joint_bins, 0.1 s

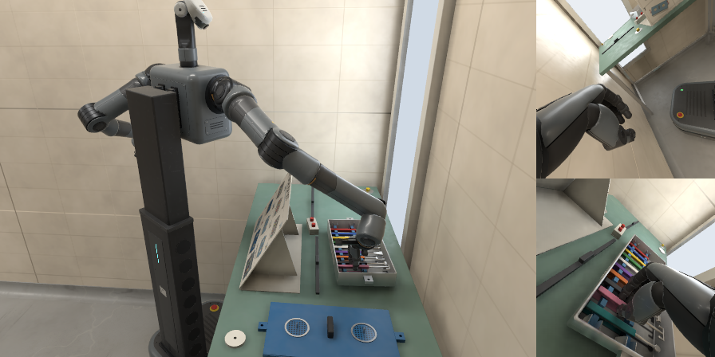R joints -30 68 0 61 133 -60 -110, 206 -637 43, 2 -1 -100, 74 68 1, 7, tips 17 34 124, 24 57 125, 6 57 125, -14 43 56. L joints -66 23 19 126 81 -57 -85, 113 377 65, 0 0 -100, -71 71 0, 19, tips 17 -29 123, 25 -65 124, 6 -64 124, -13 -40 67. Torso joints 865. Base. Camera -715 -1175 810, 64 65 -40, 71 -70 -1

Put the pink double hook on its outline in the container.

128 128 128 128 128 128 128 0 128 128 128 128 128 128 128 128 128 128 128 128 128 128 128 128 128 128 128 51 128 128 128 128 128 128 128 128 128 128 128 128 128 128 128 128
